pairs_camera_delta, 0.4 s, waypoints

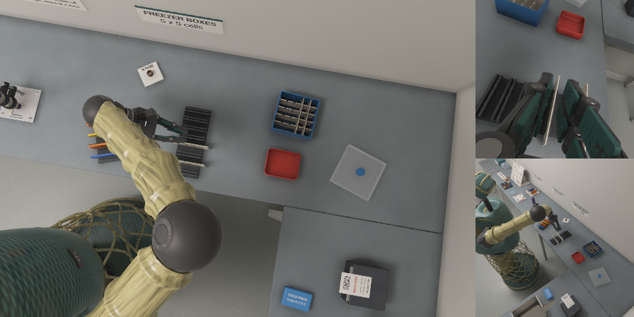R -180 -71 1003, 76 21 62, -17 98 -12, 17. Camera 1907, 1 -13 -99

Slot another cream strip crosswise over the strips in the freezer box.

position x=+5 y=+16 z=+49 rotation rx=+0.0 ry=+0.0 rz=+0.5
